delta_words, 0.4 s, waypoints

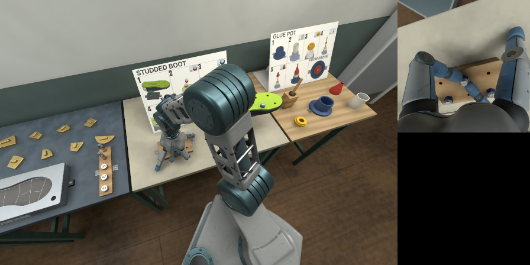R -103 690 334, 0 100 0, -75 0 67, 15, tips 0 -16 127, 114 0 146, 0 17 126, -114 0 146. Base. Head 25 57. Camera 1493, 0 84 54, 100 0 0

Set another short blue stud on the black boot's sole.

R up 8 tipaway 0 close 15t500502499i492500506m500497498r509500506
